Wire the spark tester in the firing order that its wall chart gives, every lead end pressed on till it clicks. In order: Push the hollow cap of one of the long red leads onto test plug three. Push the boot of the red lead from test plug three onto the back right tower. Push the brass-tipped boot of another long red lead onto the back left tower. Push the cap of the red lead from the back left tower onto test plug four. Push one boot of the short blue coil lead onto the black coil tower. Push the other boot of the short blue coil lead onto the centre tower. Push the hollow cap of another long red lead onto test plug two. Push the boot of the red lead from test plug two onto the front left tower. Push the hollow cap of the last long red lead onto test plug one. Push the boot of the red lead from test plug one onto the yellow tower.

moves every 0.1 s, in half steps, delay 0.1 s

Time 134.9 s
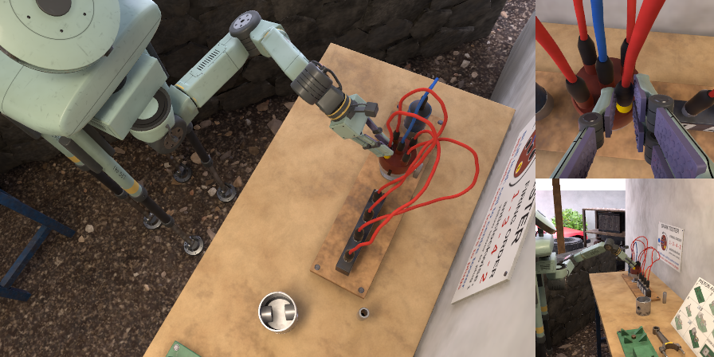C567 R539743368567567468459498409015e459742458

R502502498
R502498498
R500494498
R500494498
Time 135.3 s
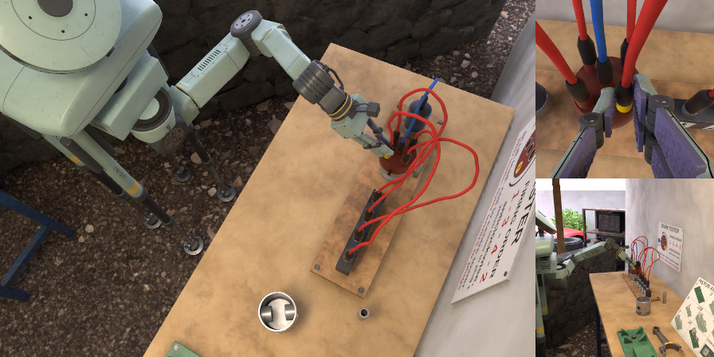C567 R539743367565569469459498409015e460740457

hold
hold
R500500500500500500500
hold
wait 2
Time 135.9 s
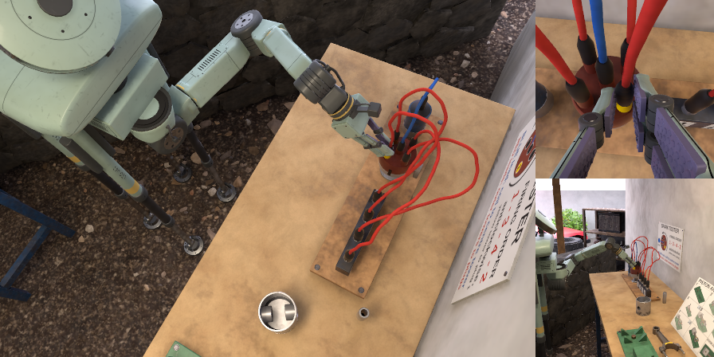C567 R539743367565570469459498409015e460740457

R500500500500500500510
R500500500500500500509
hold
hold
R496498502
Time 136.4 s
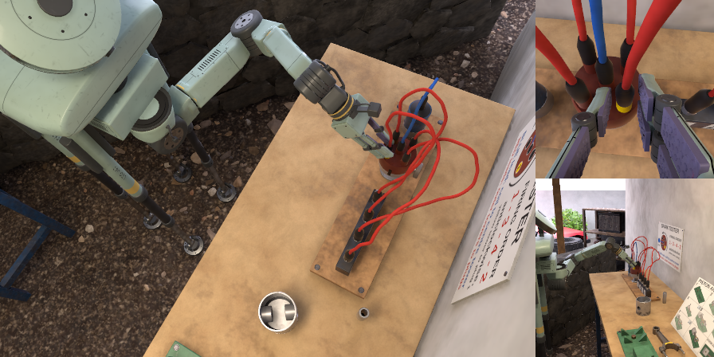C567 R539743367565570469459498409025e460740457

R490494503498500500500
R479490510498500498535
R460486520
R440478530
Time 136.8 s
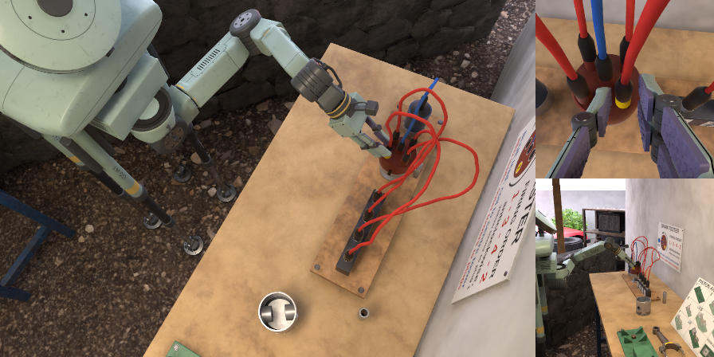C567 R537742368565569469459498409026e458740458

R419466540
R411460543
R411458543
R426464536
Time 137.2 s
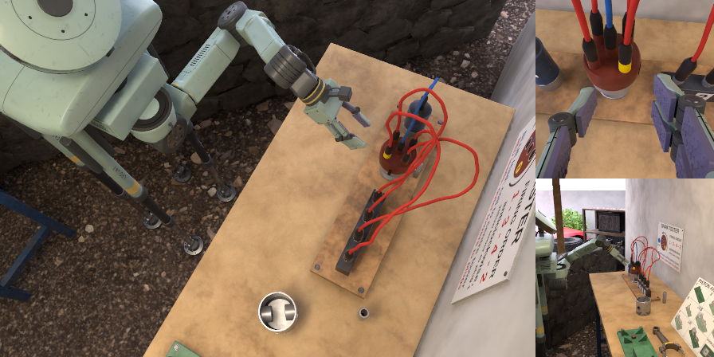C567 R522735376566569469459498409056e449739466

R445474526
R468486515
R487494505
R496498502
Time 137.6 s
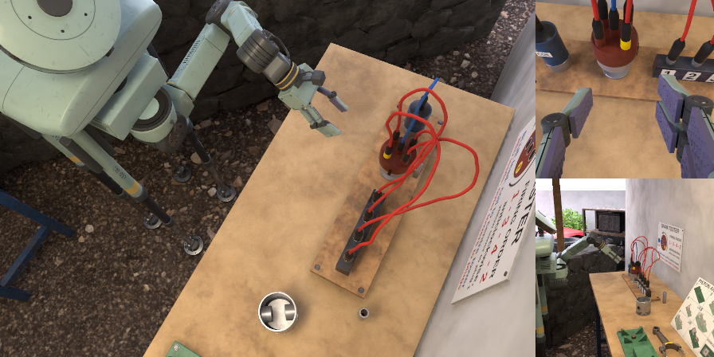C567 R510730381566569469459498409060e442737471

hold
hold
hold
hold
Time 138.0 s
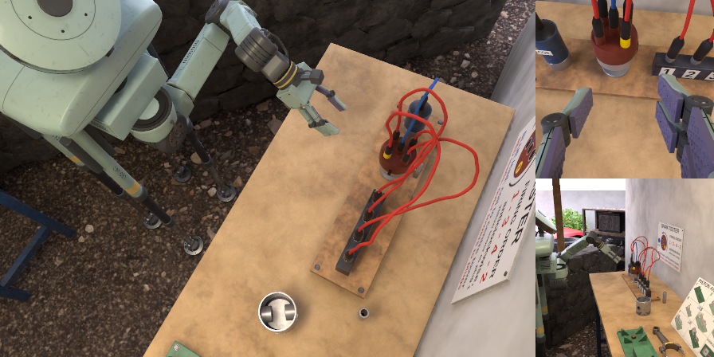C567 R510730381565569469459498409060e442737471

hold
hold
hold
hold
